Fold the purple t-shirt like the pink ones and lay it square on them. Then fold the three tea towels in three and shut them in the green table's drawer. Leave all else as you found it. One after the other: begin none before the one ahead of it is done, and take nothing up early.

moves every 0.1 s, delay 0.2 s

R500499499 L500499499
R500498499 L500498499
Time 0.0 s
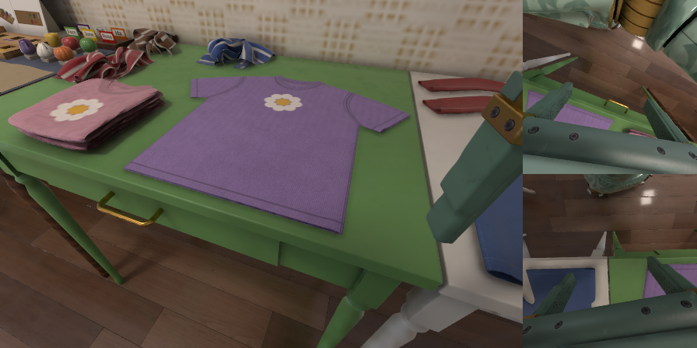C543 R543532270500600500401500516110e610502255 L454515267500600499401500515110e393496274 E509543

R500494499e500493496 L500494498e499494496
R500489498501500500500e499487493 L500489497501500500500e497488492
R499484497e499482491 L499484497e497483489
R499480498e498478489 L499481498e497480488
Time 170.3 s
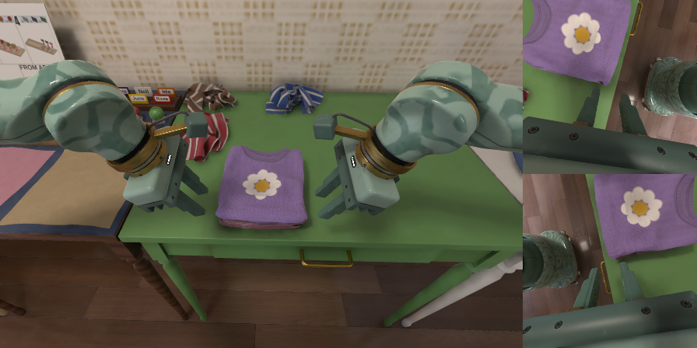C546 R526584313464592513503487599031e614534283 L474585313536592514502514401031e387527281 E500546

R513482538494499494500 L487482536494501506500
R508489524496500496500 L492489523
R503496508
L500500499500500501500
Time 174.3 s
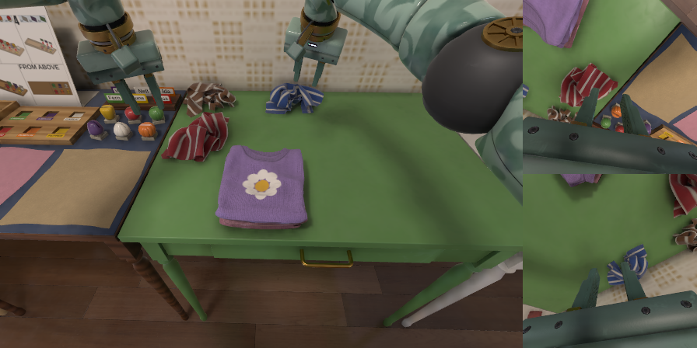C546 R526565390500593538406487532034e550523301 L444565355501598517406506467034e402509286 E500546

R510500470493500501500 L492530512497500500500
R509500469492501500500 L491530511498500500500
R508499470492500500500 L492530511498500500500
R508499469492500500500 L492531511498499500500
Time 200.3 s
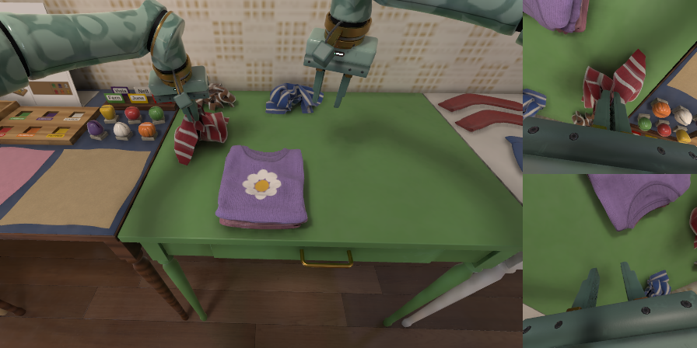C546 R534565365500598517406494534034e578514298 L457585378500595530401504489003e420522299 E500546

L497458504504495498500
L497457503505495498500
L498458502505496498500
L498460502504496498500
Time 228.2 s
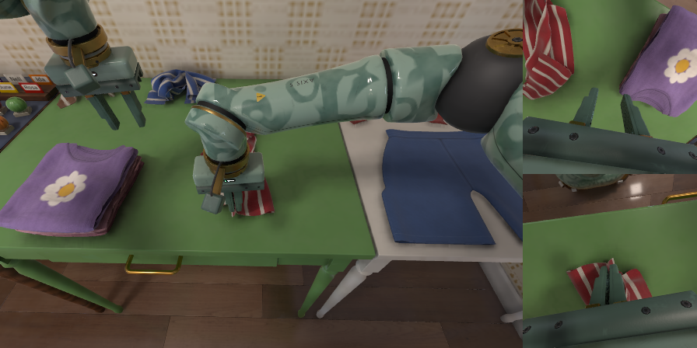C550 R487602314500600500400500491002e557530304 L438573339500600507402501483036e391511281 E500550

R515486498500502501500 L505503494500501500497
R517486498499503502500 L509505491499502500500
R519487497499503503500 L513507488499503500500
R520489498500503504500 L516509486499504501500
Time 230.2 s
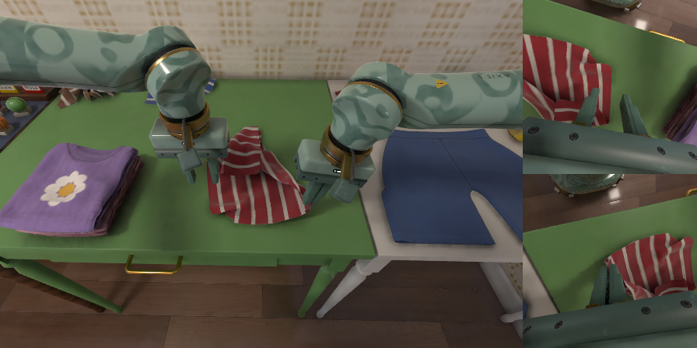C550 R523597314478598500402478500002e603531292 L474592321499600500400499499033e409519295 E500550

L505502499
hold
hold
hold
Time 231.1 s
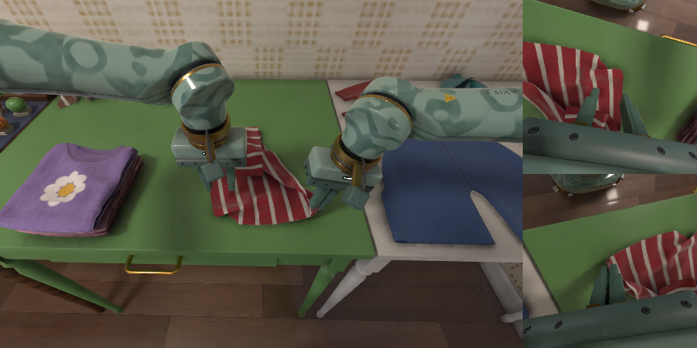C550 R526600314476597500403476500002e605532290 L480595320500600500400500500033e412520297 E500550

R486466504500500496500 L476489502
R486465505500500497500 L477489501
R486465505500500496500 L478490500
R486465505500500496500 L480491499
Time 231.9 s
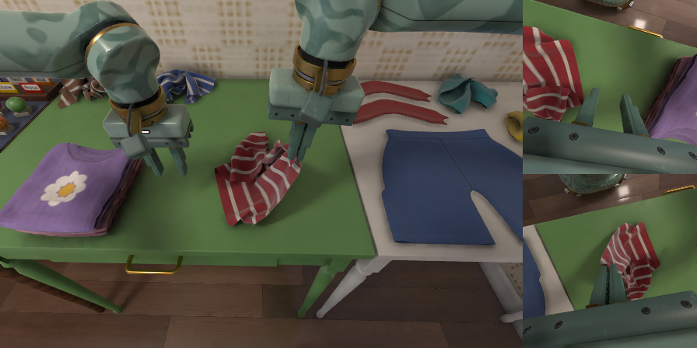C550 R513568319490599500401490500002e588512296 L457585321500600500400500500033e396516286 E500550

R493480504500500499500 L492496499
R498493501
hold
hold
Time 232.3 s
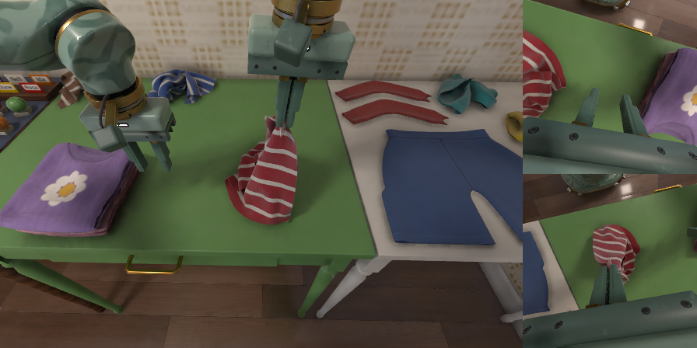C550 R508556322493600500400493500002e580504295 L452583322501600500400501499033e392515283 E500550

hold
hold
hold
hold
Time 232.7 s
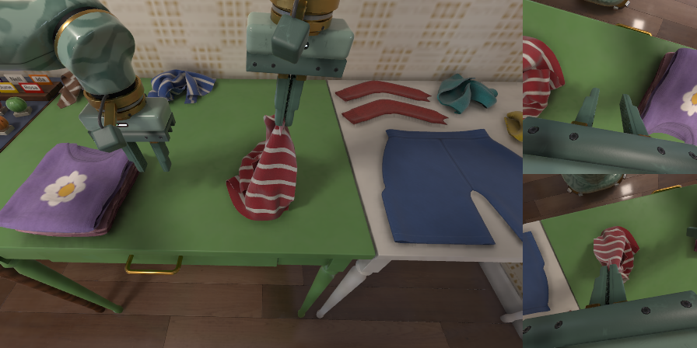C550 R508555322493600500400493500002e580504295 L452583322500600500400500499033e392515283 E500550

hold
hold
hold
hold
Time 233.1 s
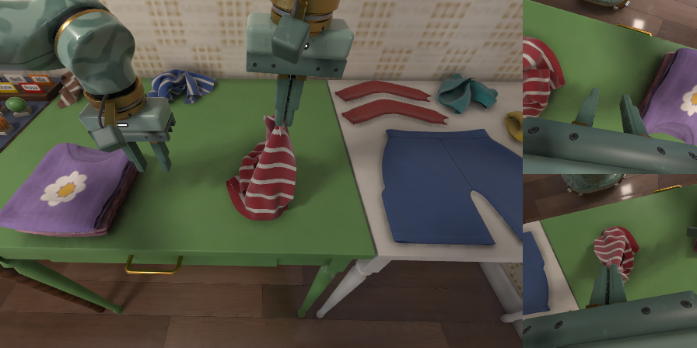C550 R508555322493600500400493500002e580504295 L452583322500600500400500499033e392515283 E500550

hold
R502501507 L503498499500495500500
R505502516500500502500 L507497498500489500500
R506503519 L509498498500486500500
R506504518501500502500 L510498498500486500500
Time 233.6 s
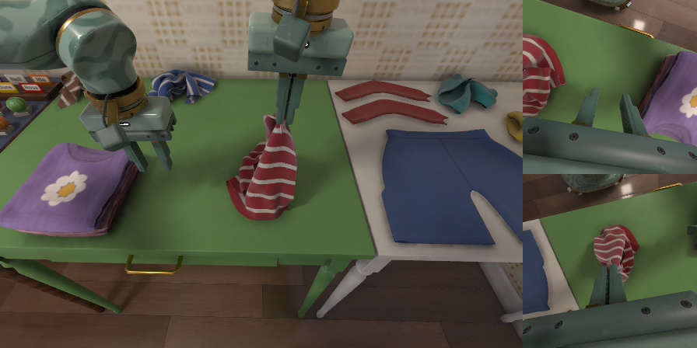C550 R509556324492600500400492500002e580504295 L453583321500600500400500494033e392515283 E500550

R504505517501500502500 L510498498500486500500
R504506517500500502500 L510498498500486500500
R505507518500500503500 L511499498500486500500
R505507518 L511499498500485500500
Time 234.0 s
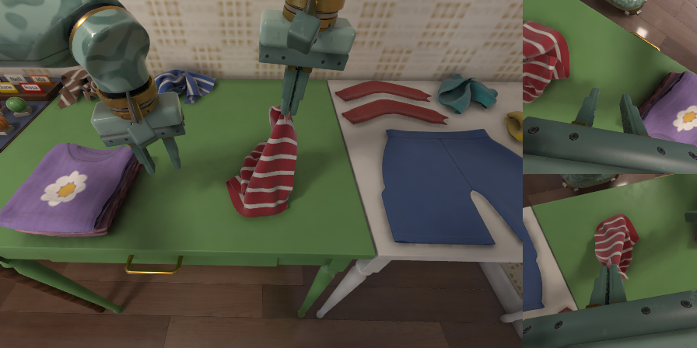C550 R511558332489599500401489500002e580507296 L457582321500600500404500472033e395514286 E500550

R505509517501500503500 L512499498500485499500
R504510516501500503500 L512499498500485499500
R504512517500500503500 L514500498500485499500
R504514518500500503500 L515500498500485498500
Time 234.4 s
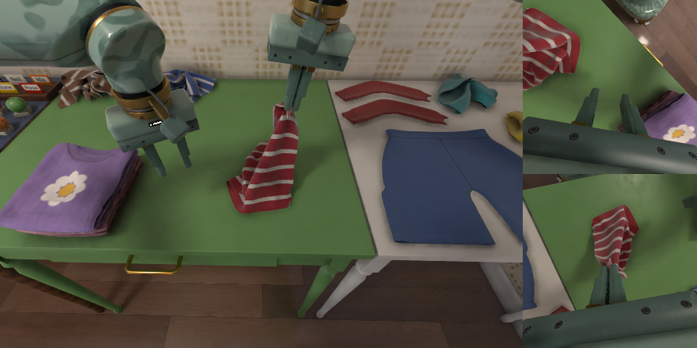C550 R513561339485599500401485500002e580511298 L461582320500600500411500454033e398515288 E500550

R504515518 L515501498499484498500
R504516517501500503500 L515501497499484498500
R504517516500500503500 L516501497500484497500
R504517516500501503500 L518501498500484497500
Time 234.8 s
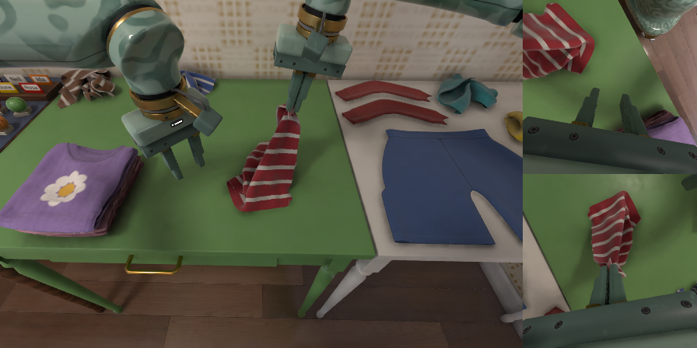C550 R515568348481598500402481499002e579516299 L469582320502600499427501432033e402516291 E500550

R504517515501501503500 L518501499499484497500
R504517514501500503500 L518501499499484497500
R504517513500500503500 L520502499499484498500
R503517512500500502500 L522503499499484498500
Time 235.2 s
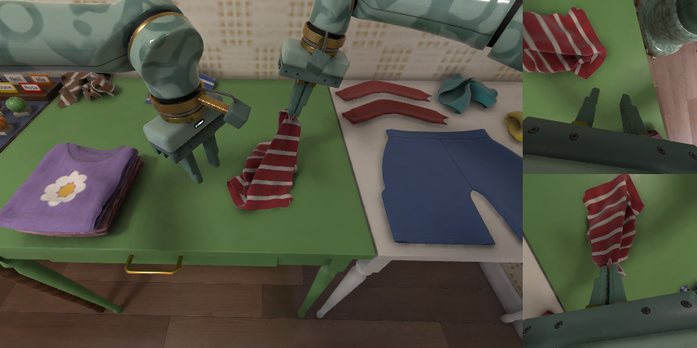C550 R516576355477597500403477500002e578522301 L476583319506600500446503416033e405518293 E500550

R504517512501500502500 L523504499499484497500
R504517511501500503500 L523506499499485497500
R503517510 L525507499498485498500
R503517510500500502500 L527507499498484497500
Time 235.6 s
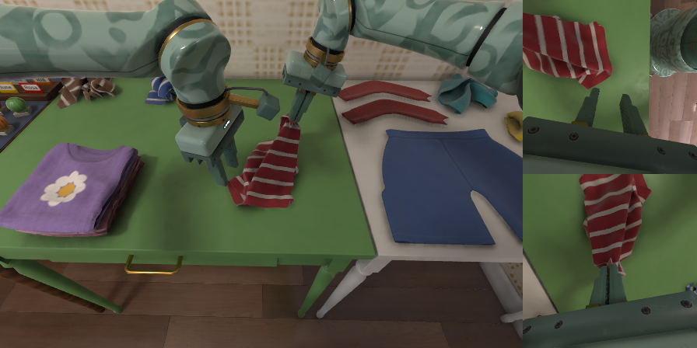C550 R518583360474596500404474500002e576528302 L485584319509600500466503406033e412521297 E500550

R504518510500500502500 L527508499499485497500
R505517509501501502500 L526508499499486497500
R504510505 L517505500499491498500
R502502501500501501500
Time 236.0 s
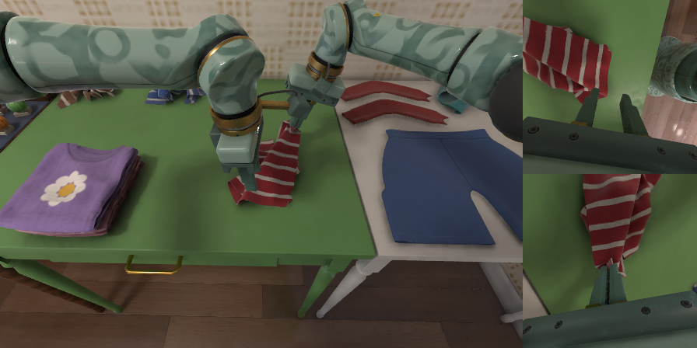C550 R520593366470595500405470500002e574534303 L498588319513599500491501400033e420526301 E500550

L500499499
L500499499500500500500
hold
hold
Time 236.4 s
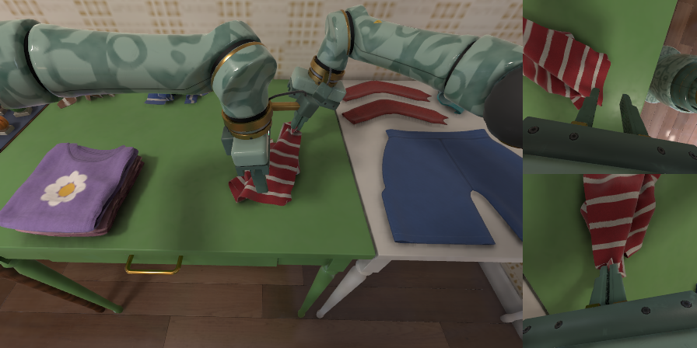C550 R521594366469595500405469501002e574536304 L501589319514599500497500400033e423527302 E500550

hold
R498499499
R496500498500499500500
R496500498
hold
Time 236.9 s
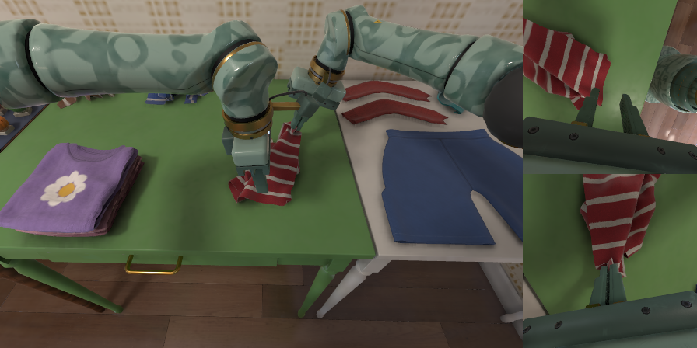C550 R520594366469595500405469501002e574535303 L501589319514599500497500400033e423527302 E500550

hold
hold
R500502498 L507511505500500503497
R500504498 L515522511500500506495
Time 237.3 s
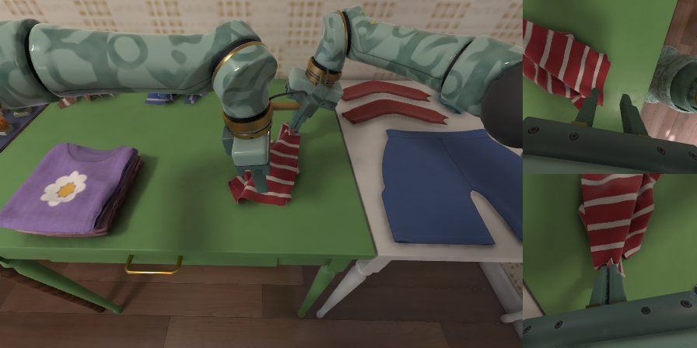C550 R519594366469595500405469500002e573536304 L501589319514599500497500400033e423527302 E500550

R500505498 L518525513500500507500
R500504498 L515523511501500506500
R499503498 L511520508501500504500
R499503498 L508518506501500503500
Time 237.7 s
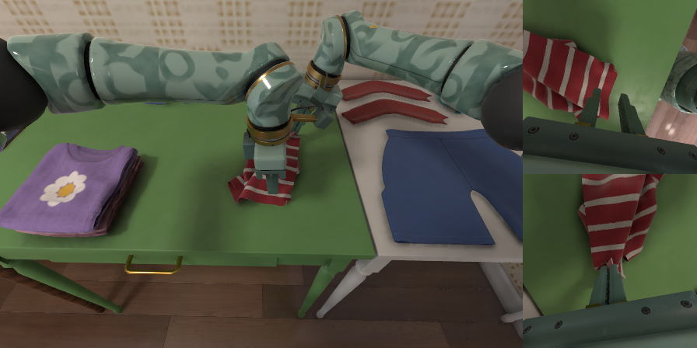C550 R519596365469595500405469500002e573536303 L506598324505600499497499400028e433530303 E500550

R500502498 L506516504
R500502498 L505514503500500501500
L503513502500500501500
R500501499 L502511502
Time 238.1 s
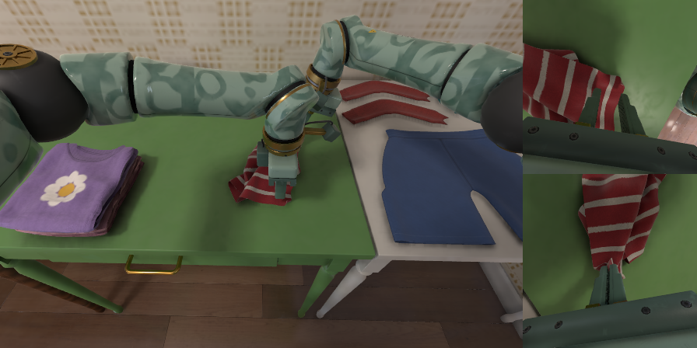C550 R519598365469595500405469500002e574537303 L509605326501600500496500400028e442534304 E500550

R500501499 L502509502
L501508500
R500500499
L500501500
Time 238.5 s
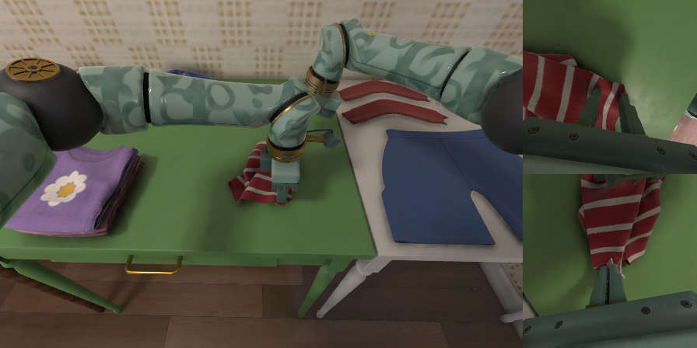C550 R519599364469595500405469500002e574538303 L511611327500600500496500400028e445537304 E500550

hold
L500500499
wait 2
R501499500
R502499500
R502499500
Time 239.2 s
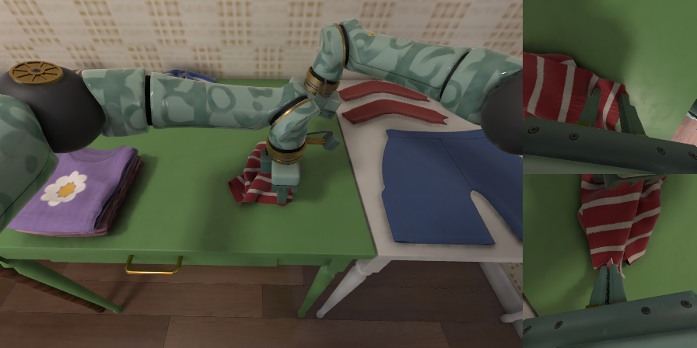C550 R519599364469595500405469500002e574538303 L511612327500600500496500400028e445538304 E500550

hold
hold
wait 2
L500501500500500501494
hold
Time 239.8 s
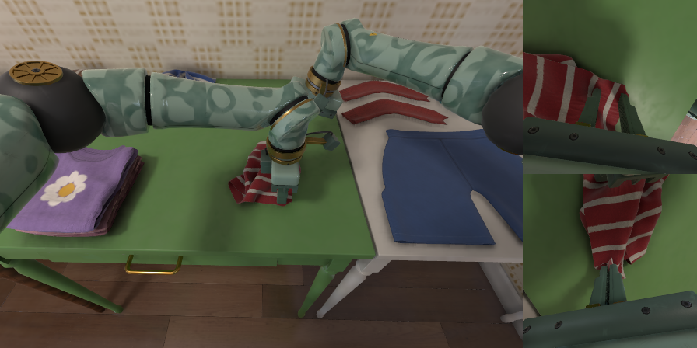C550 R520599365469595500405469500002e575538303 L511612327500600500496500400028e445538304 E500550

hold
hold
L500501500501500500495
hold
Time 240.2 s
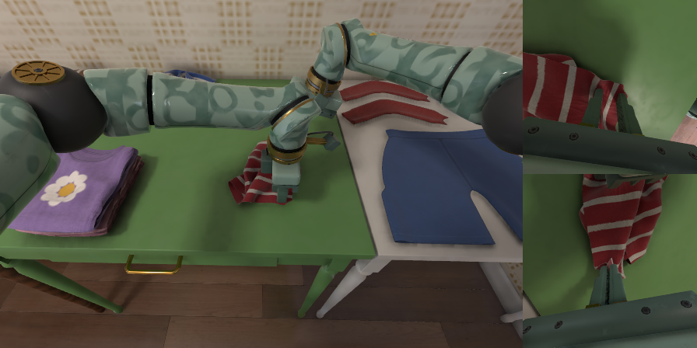C550 R520599365469595500405469500002e575538303 L511612327500600499496499400022e445538304 E500550

hold
L500501500500500500495
hold
hold
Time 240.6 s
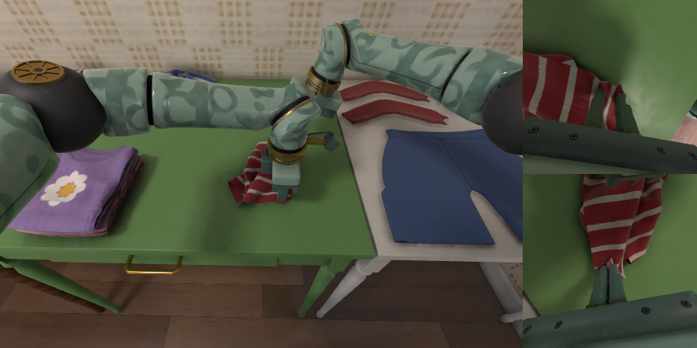C550 R520599365469595500405469500002e575538303 L511612327500600500496500400013e445538304 E500550

L500501500500500500496
hold
hold
L500501500500500500497
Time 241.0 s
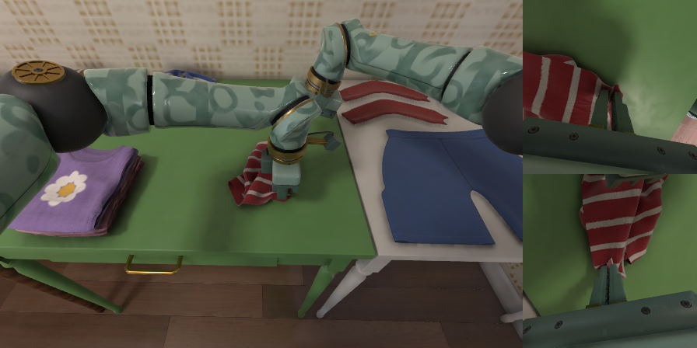C550 R520599365469595500405469500002e575538303 L511612328500600500496500400008e445538304 E500550

hold
L500501499500500500504
L500502499501500500495
hold
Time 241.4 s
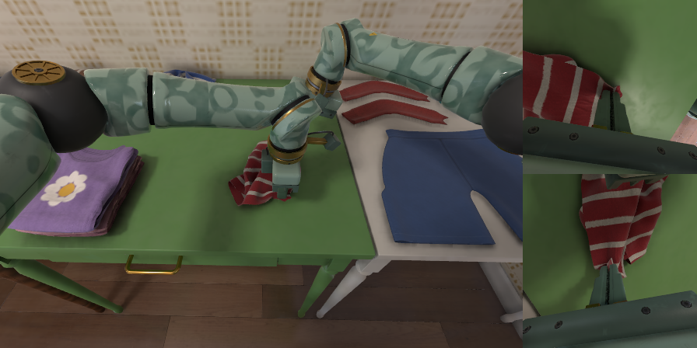C550 R520599365469595500405469500002e575538303 L511612328500600500496500400003e446538304 E500550

hold
hold
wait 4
R505493499501502500500 L497486500500504498500
R510486499501504500500 L495470500500509497500
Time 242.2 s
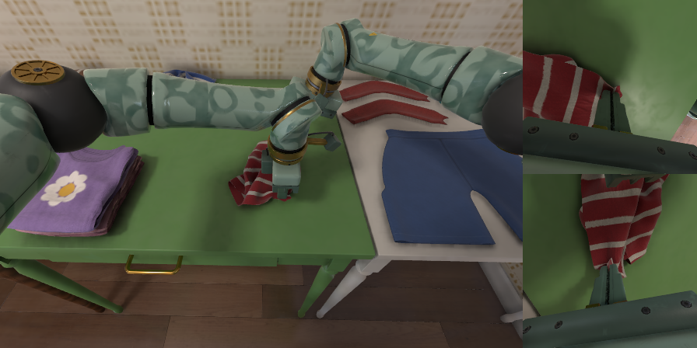C550 R520599365469595500405469500002e575538303 L511612328500600500496500400002e445538304 E500550

R512481498501505500500 L495463500500512497500
R511481497502504499500e515485495 L495464500500513497500
R511481497502503499500 L495466502500513497500
R510480497502503500500 L495466502500513497500
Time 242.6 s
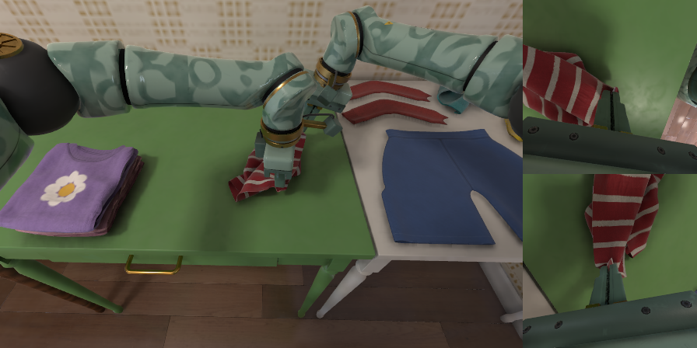C550 R524593364470595504405470505002e580535302 L509600328504600500483501401002e441531304 E500550

R509479497502503500500 L494468502501513498500
R508477498503502499500 L494469503503514498500
R507476497503502499500 L493470504503515499500
R507475496503502499500 L492471505504515499500
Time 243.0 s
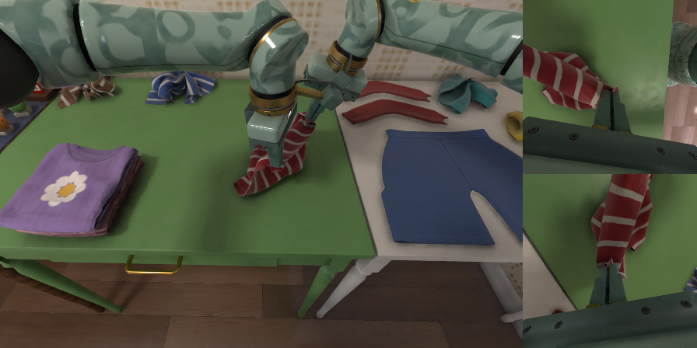C550 R528585364470595508405470508002e586529300 L507587329508600500466503406002e436523303 E500550

R507474496503502499500 L493472506505515499500
R507473496503502498500 L493472506506516499500
R507472496503501498500 L493472507507516499500
R507472496503501499500 L494472507507516500500
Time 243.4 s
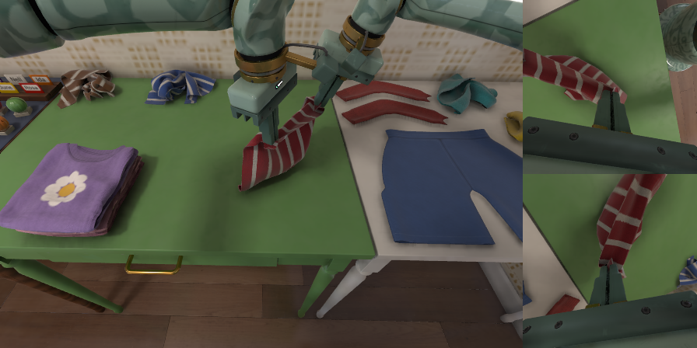C550 R531573362473595514405471509002e590522297 L503573332511599505443510418002e432515301 E500550

R507472497504501499500 L496472508506515500500
R507473496504501499500 L498473509506515500500
R507473496503501499500 L499472510507515501500
R507472495503501498500 L500471511508514501500
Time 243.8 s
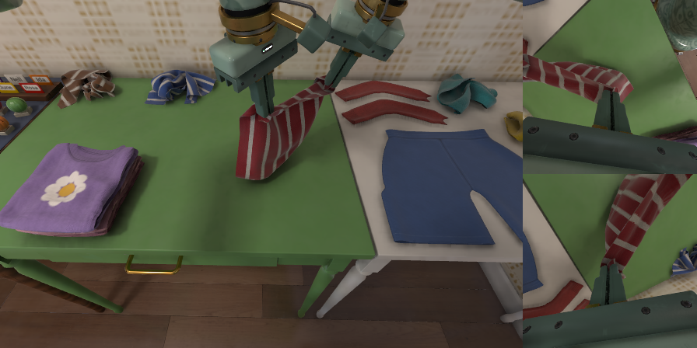C550 R534561361475595520404473509002e593516294 L501561336513598512426518435002e429508298 E500550

R507472495503501498500 L500472512507514501500
R507472495504500499500 L500472513507514501500
R507472495504500499500 L501472514508514501500
R507471495504500499500 L501471516508514502500
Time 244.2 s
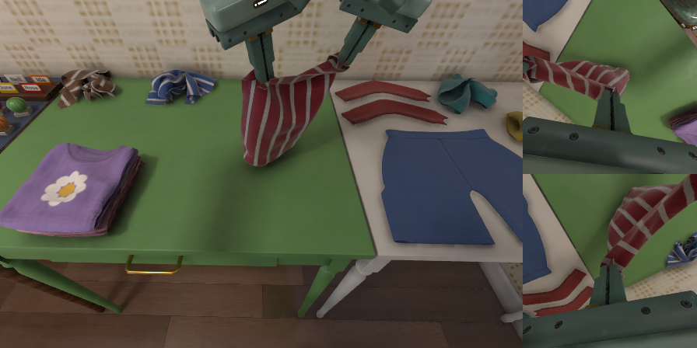C550 R537548359478594525404475509002e596509291 L501548341515597519413522456002e430502295 E500550

R507471495503500498500 L501471517509513502500
R507471495503500498500 L501471518509513502500
R507471494504500498500 L501472519509513503500
R507472494504500499500 L501473519509512503500
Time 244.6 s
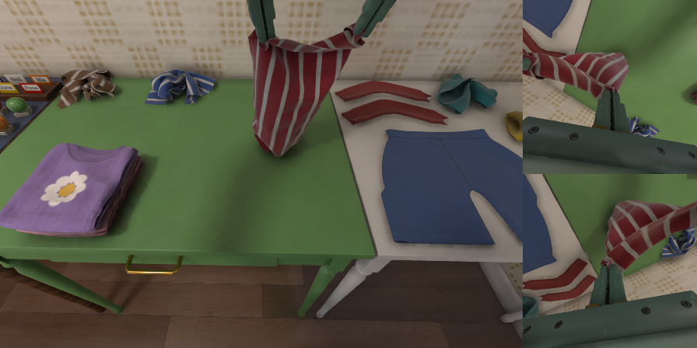C550 R540538357479593529403476507002e597503287 L501537348517595526406524475002e433497293 E500550

R504483496 L501483512506508502500
R501495499
hold
hold
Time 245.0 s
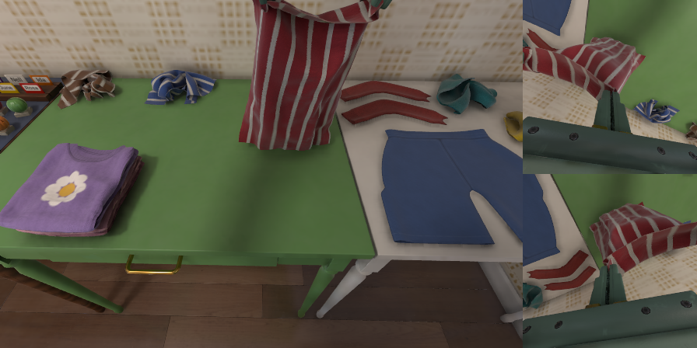C550 R543527356481592534403477506002e598498284 L501527356519592534403522494002e438494292 E500550

hold
hold
R500499499
L500500498
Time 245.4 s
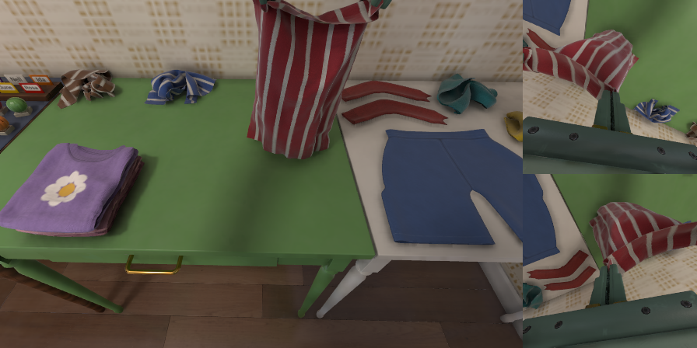C550 R543527356481592534403477506002e598498284 L501527356519592534403522494002e438494292 E500550

L500499498
hold
hold
hold
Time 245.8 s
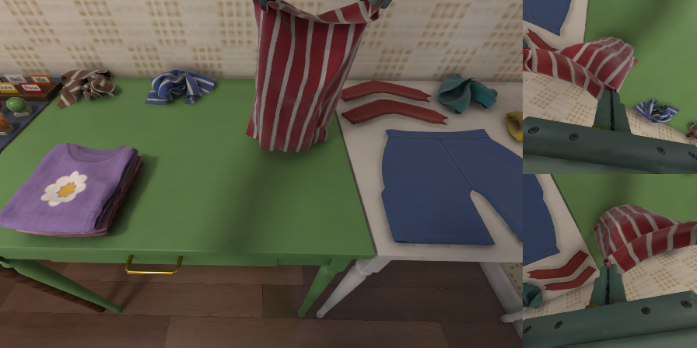C550 R543527356481592534403477506002e598498284 L501527355519592534403522493002e438494292 E500550

hold
hold
hold
hold
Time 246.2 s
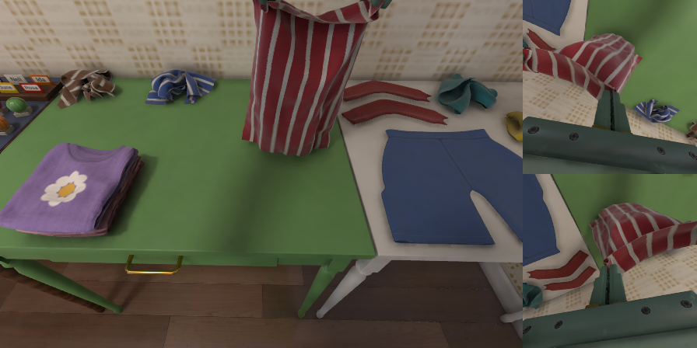C550 R543527356481592534403477506002e598498284 L501527355519592534403522493002e438494292 E500550

hold
hold
hold
hold
